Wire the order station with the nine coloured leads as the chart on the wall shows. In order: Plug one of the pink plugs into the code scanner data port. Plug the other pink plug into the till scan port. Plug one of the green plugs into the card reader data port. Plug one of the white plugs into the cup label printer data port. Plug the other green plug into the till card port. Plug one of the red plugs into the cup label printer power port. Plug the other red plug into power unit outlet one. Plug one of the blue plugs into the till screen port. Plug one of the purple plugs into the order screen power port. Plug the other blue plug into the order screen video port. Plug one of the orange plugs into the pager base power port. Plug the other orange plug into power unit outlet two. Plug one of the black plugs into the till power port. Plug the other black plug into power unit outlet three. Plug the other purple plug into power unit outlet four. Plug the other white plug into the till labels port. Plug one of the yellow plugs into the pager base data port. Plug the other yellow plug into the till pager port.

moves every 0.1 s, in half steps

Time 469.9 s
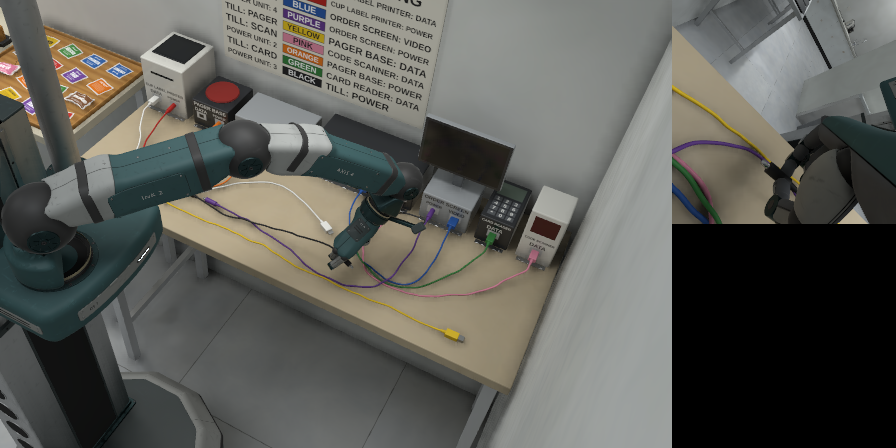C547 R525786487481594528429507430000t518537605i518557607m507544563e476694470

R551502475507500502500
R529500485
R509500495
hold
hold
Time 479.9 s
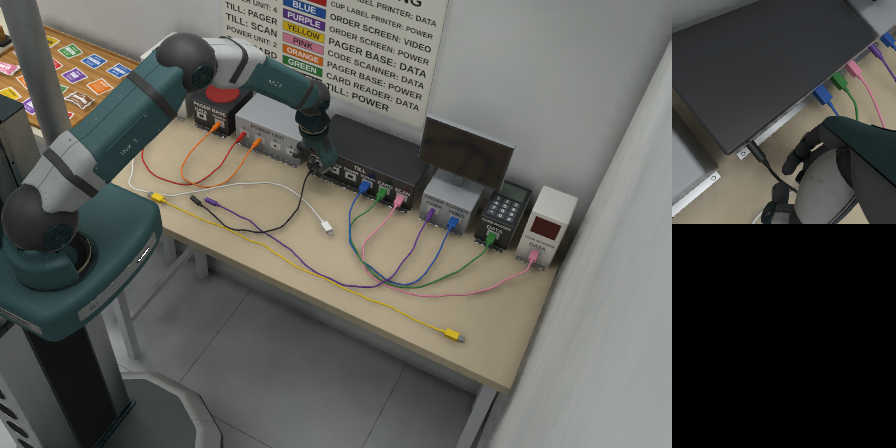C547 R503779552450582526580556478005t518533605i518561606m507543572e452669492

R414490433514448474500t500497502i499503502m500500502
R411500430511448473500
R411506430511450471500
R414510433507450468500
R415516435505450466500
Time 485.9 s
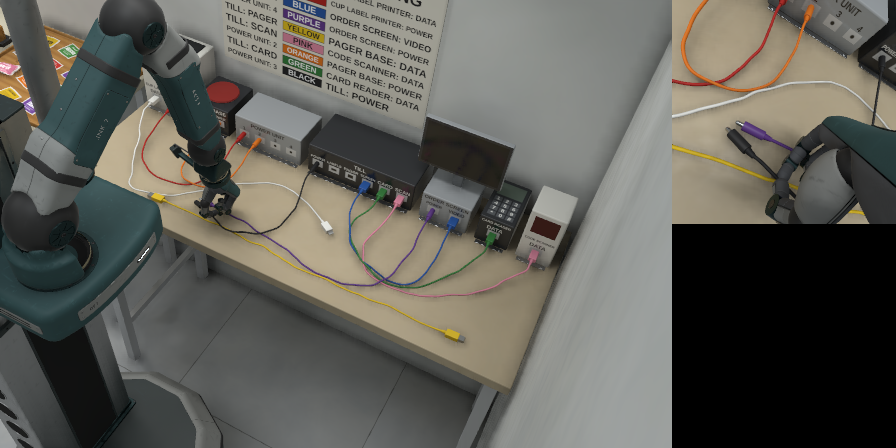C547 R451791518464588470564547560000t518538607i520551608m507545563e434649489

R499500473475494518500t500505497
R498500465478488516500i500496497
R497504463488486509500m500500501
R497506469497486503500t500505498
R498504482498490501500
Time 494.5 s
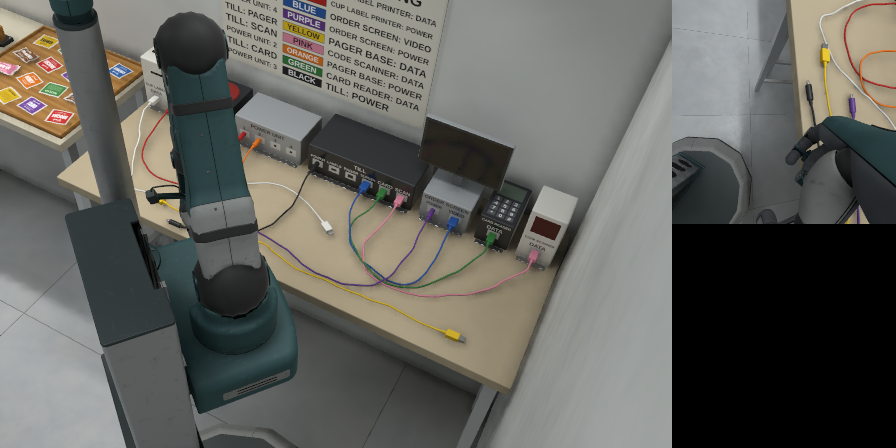C547 R448778483517581444477558578037t515511615i515582615m506543574e461637457

R497510544527532511500t501510492i501489493
R496514555533538516500t501508496i501492497
R496518561537542519500t501503498i501494499
R496520561538542522500i501495499
R495520563539542524500t500501500
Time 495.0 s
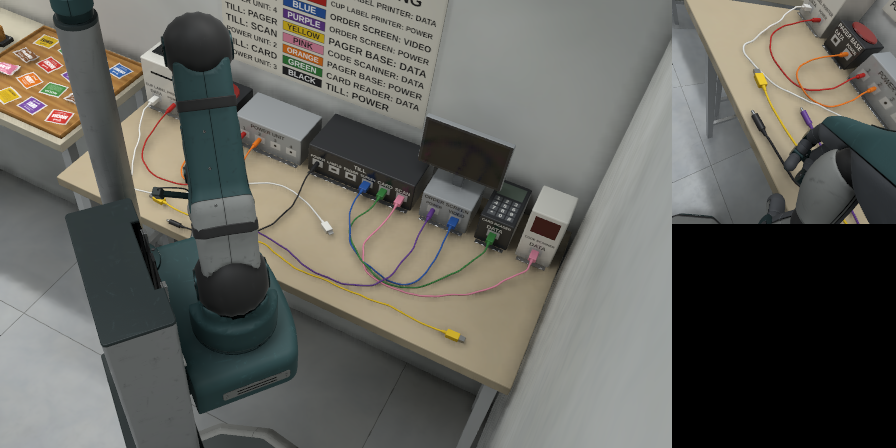C547 R446783501485595474504527596018t517522606i517568607m506543574e463640461

R495520563537540527500i500499500
R497520563536536529500t500504500
R496520559536534529500t500501500i500499500
R496524548531528527500t500503499i500496499m500500498
R500526534523520522500t500501500i500499500m500501500
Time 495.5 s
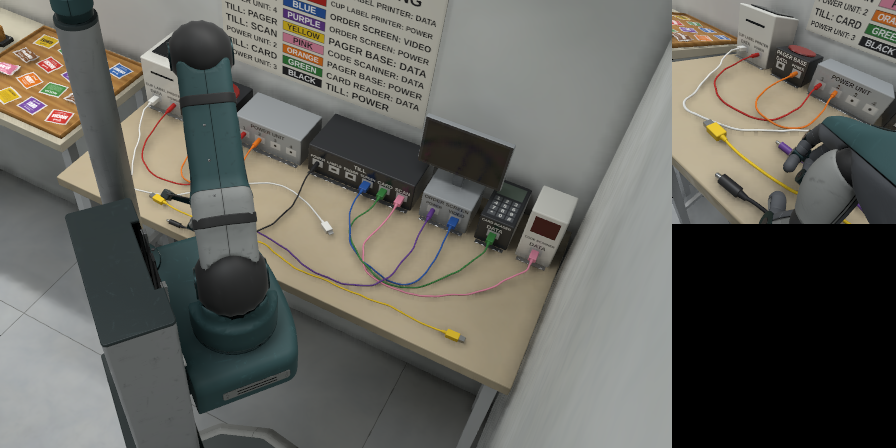C547 R443788517459590510530503595014t517526606i518565607m506543574e461652475

R500518519513512512500t501504499i501496499m500500498
R502506506506504504500t501501501i500502501m500500501
hold
hold
hold
hold
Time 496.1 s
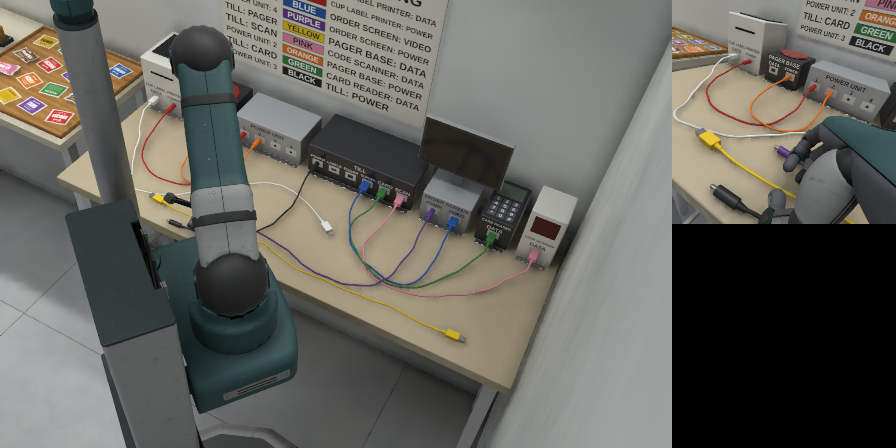C547 R443789519456588515533500594013t518527607i518567608m506543574e461656479

R481504494500494500500
R461506491500490500500
R447512489500486500500
R445518490500486500500
R463524492500490500500
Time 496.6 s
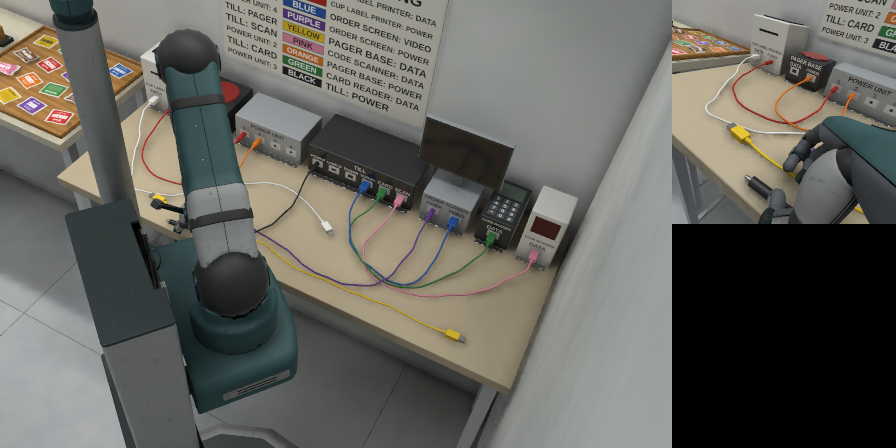C547 R435791517455588512525500597013t518527607i518567608m506543574e454659479

R483528495
R493526498
R495520498
hold
R499506498500500500500
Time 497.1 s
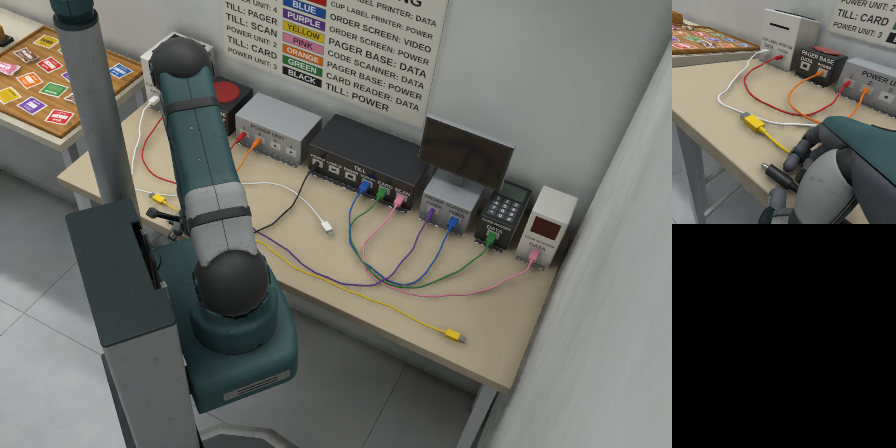C547 R431797516454588511522500597013t518528606i518567607m506543574e452664482

Rt499499500
Ri499500500
Rt500504501i500495501
Rt500504501
R501506497
Rt499503500i500495500
Ri500495500
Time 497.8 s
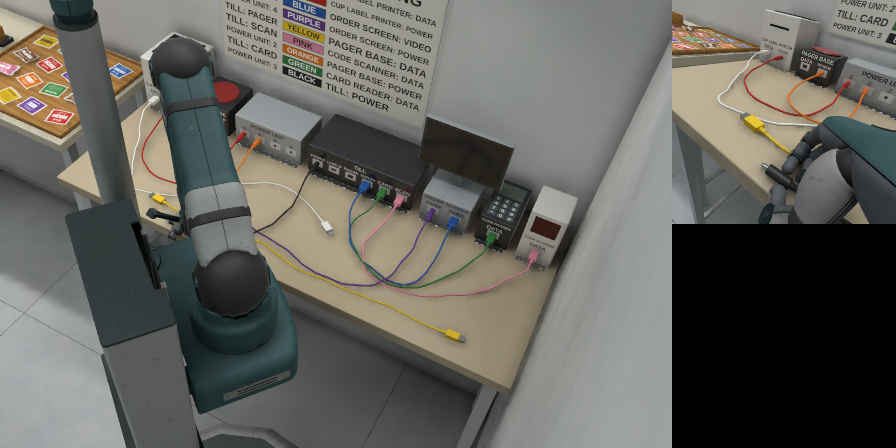C547 R431797516454588511522499597007t519531606i518562608m506543574e452664482

Rt499502500
Rt499503500i501495500
Rt499503500
Ri500498500
Rt500506497i501495497m500500499
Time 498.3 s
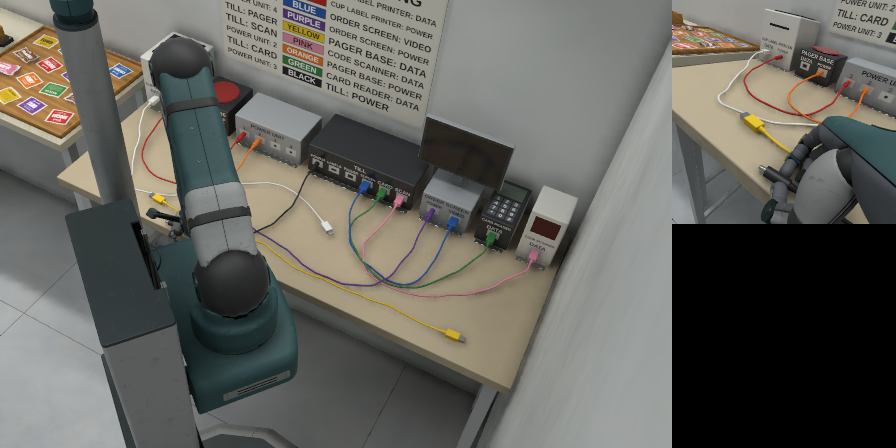C547 R431797516454588511522500597002t519533606i519557607m506543574e452664482

Rt500513493i502488493m500500497
Rt502518489i504483489
Rt502516491m500500497
Rt502518490i503482488m500500497
Ri504483489m500500497
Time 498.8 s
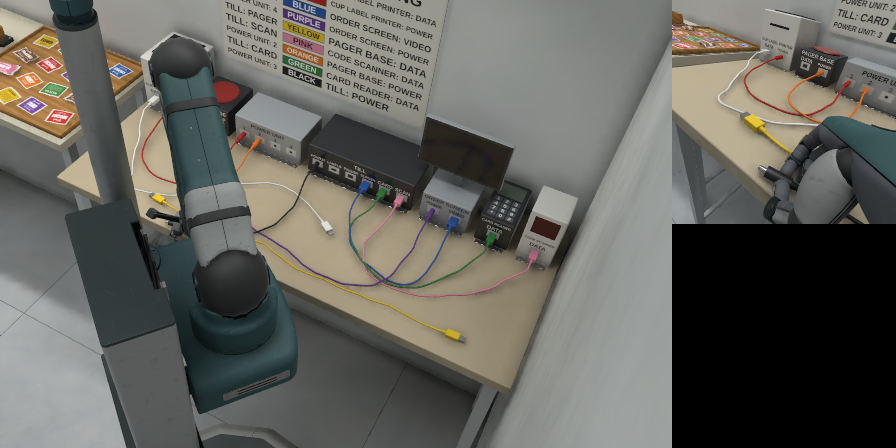C547 R431797516454588511522500597000t518536605i519556607m506543570e452664482

Rm500500497
hold
Ri504483489m500500497
R502500499
R502494499m500500497
R499486498
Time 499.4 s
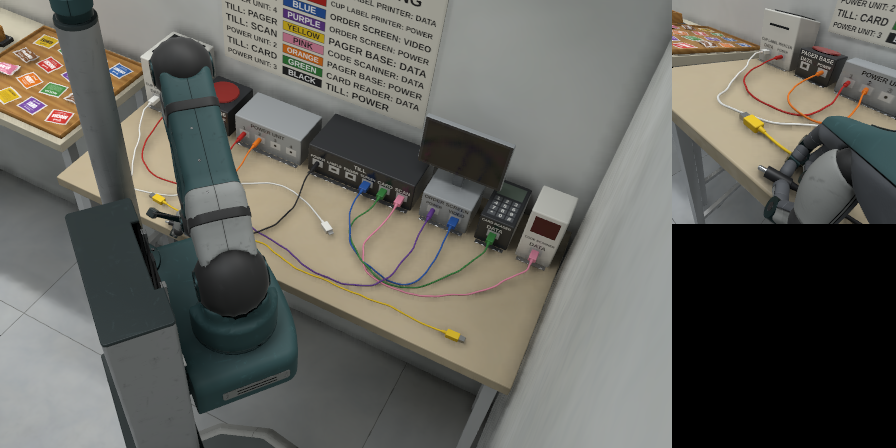C547 R431797516454588511522500597000t518536605i519556607m506543565e452664482

R499478498t502514492i503485491m500501498
R499474498t501510495i502489494m500501498
R500474500t501507497i502492496m500501498
R498482501m500501498
Rm500501499
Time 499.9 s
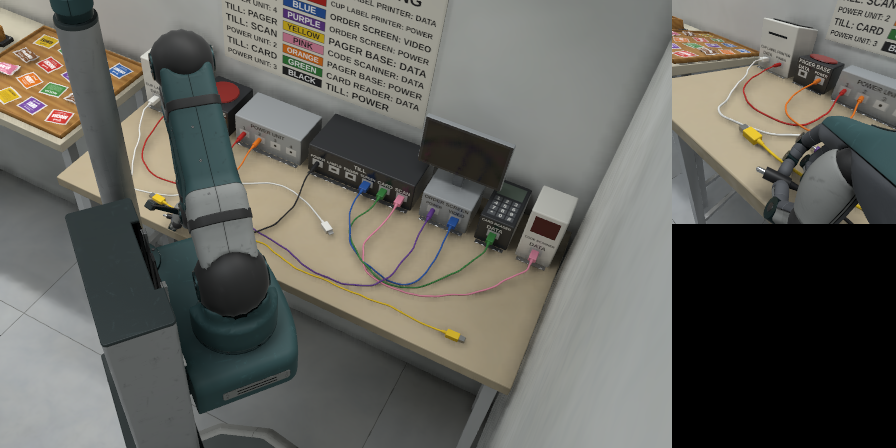C547 R431791516454588511522500597000t518535606i520556608m506544563e453658478

hold
hold
R508484505496510508500
R516470514492522513500
R525466521488530519500
